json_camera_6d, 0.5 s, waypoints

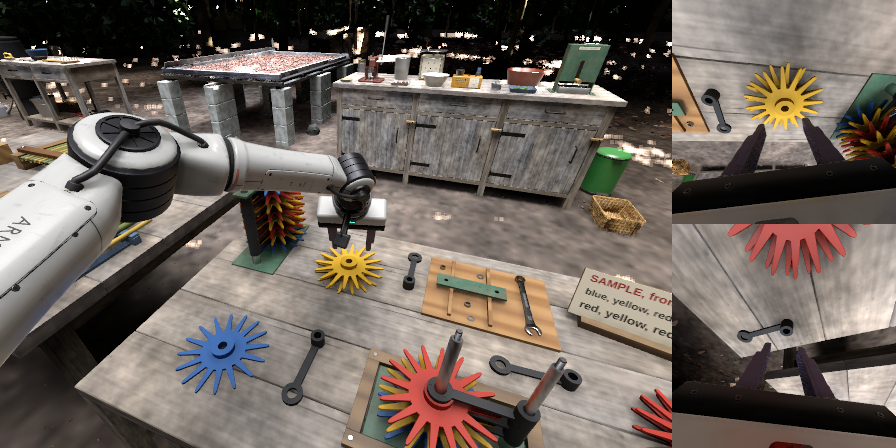R 668 343 304, 32 93 16, 76 -35 54, 46. L 37 45 725, 4 46 88, -100 -5 8, 66. Base. Camera 529, 0 -83 -55
{"right": {"position": [0.668, 0.343, 0.304], "rotation": [-0.558, 0.055, 0.828, 0.764, -0.355, 0.538], "gripper": 0.046}, "left": {"position": [0.037, 0.045, 0.725], "rotation": [-0.084, 0.884, -0.460, -0.996, -0.054, 0.077], "gripper": 0.066}, "base": [0.000, 0.000, 0.000]}

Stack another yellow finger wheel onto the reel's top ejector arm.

{"right": {"position": [0.669, 0.344, 0.303], "rotation": [-0.557, 0.056, 0.828, 0.764, -0.355, 0.538], "gripper": 0.046}, "left": {"position": [0.032, 0.044, 0.735], "rotation": [-0.114, 0.891, -0.440, -0.992, -0.075, 0.105], "gripper": 0.066}, "base": [0.000, 0.000, 0.000]}
